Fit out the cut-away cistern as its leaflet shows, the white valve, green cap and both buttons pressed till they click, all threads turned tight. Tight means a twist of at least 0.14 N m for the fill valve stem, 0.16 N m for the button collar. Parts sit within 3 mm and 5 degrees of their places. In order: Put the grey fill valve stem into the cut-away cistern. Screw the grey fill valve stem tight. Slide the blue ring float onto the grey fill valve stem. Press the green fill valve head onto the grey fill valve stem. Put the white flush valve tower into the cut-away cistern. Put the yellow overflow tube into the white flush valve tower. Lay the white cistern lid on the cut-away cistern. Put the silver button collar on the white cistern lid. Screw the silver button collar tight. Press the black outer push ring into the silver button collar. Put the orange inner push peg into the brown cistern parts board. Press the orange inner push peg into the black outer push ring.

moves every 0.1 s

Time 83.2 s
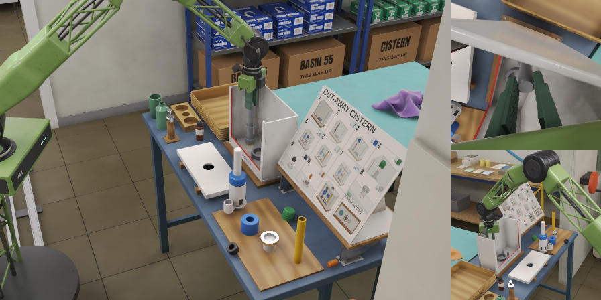C534 R524742674500600500554500584022e435609650

hold
hold
R500500500500508500500
R500500500500524500500
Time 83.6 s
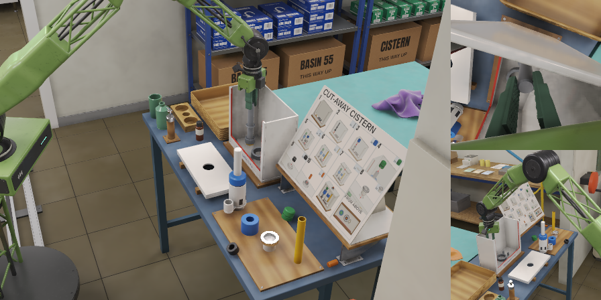C534 R524742674500600500558500581021e435609650

R500500500500535500500
R500500500500539500500
R500500500500540500500
R500500500500539500500
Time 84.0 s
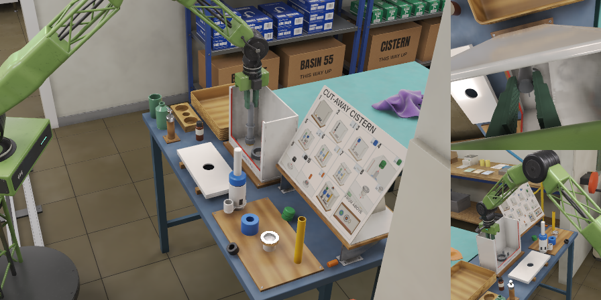C534 R524742674500600500593500536021e435609649

R500500500500539500500
R500500500500539500500
R500500500500539500500
R500500500500540500500
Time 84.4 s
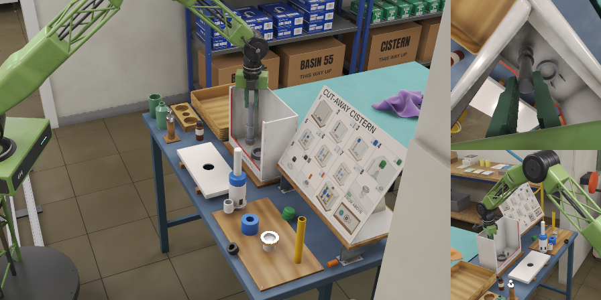C534 R524742674500600500597500477021e435609649

R500500500500540500500
R500500500500539500500
R500500500500539500500
R500500500500539500500
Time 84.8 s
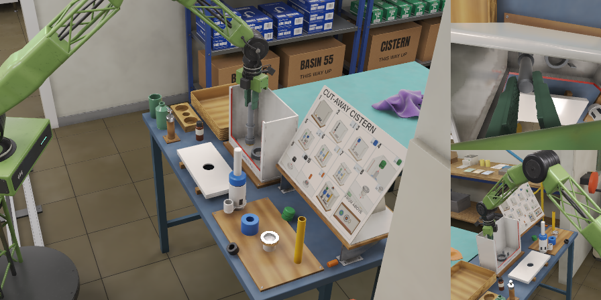C534 R524742674500600500567500426021e435609649

R500500500500539500500
R500500500500540500500
R500500500500540500500
R500500500500539500500
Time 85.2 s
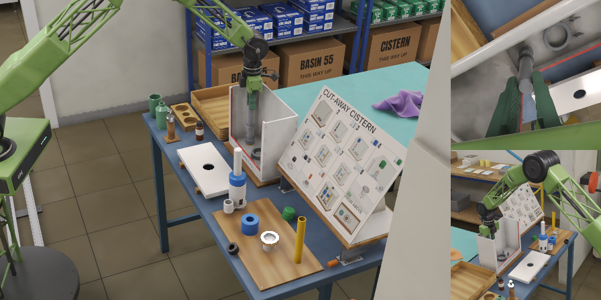C534 R524742674500600500512500401021e435609649

R500500500500539500500
R500500501500539500500
R500500501500539500500
R500500500500539500500
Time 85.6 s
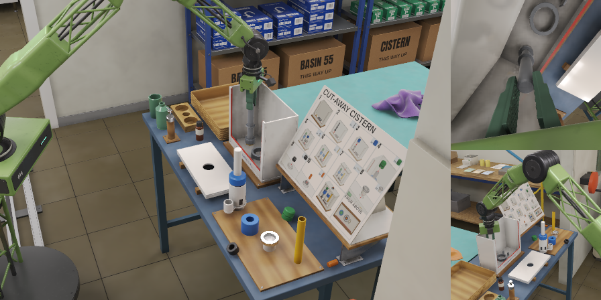C534 R524742674500600500454500411021e435609649

R500500500500540500500
R500500500500540500500
R500500501500539500500
R500500501500539500500
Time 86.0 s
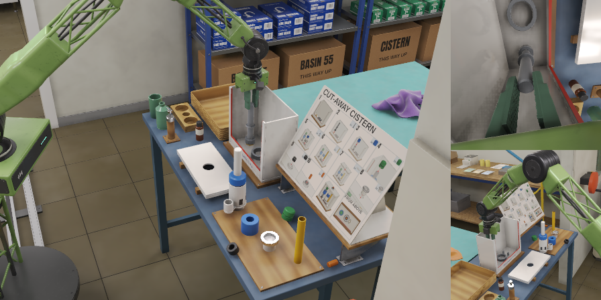C534 R524742674500600500412500453021e435609650

R500500501500539500500
R500500501500539500500
R500500501500540500500
R500500501500540500500
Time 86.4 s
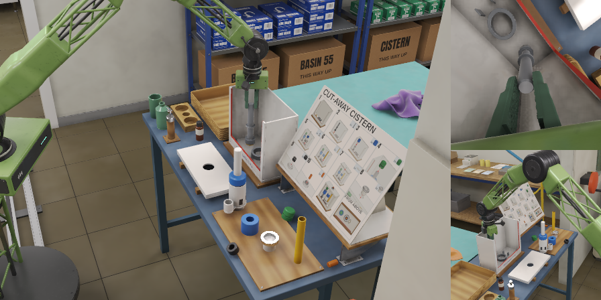C534 R524742674500600500401500512021e435609650

R500500501500539500500
R500500501500539500500
R500500501500539500500
R500500501500539500500
